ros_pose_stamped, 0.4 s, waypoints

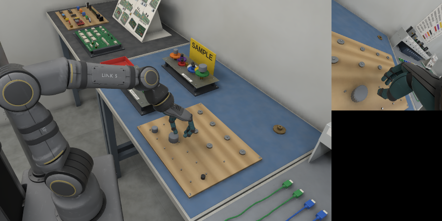R 391 84 67, 0 0 -100, 88 -47 0, 18, tips 12 24 105, 20 55 105, 5 55 106. Base. Camera 179 -505 669, 20 74 -64, 97 -25 1
pose: {position: {x: 0.3914, y: 0.0837, z: 0.0667}, orientation: {x: 0.858, y: 0.513, z: 0.000, w: 0.001}}
gripper: {position: 0.0183}
thumb: {thumb_x: 0.0124, thumb_y: 0.0240, thumb_z: 0.1045}
index: {index_x: 0.0200, index_y: 0.0547, index_z: 0.1054}
middle: {middle_x: 0.0048, middle_y: 0.0552, middle_z: 0.1056}
base: {forward: 0.0000, left: 0.0000, turn_left: 0.000}

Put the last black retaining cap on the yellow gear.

pose: {position: {x: 0.4200, y: -0.0533, z: 0.0406}, orientation: {x: 0.924, y: 0.382, z: 0.000, w: 0.003}}
gripper: {position: 0.0188}
thumb: {thumb_x: 0.0125, thumb_y: 0.0243, thumb_z: 0.1045}
index: {index_x: 0.0200, index_y: 0.0555, index_z: 0.1054}
middle: {middle_x: 0.0048, middle_y: 0.0552, middle_z: 0.1055}
base: {forward: 0.0000, left: -0.0002, turn_left: 0.000}
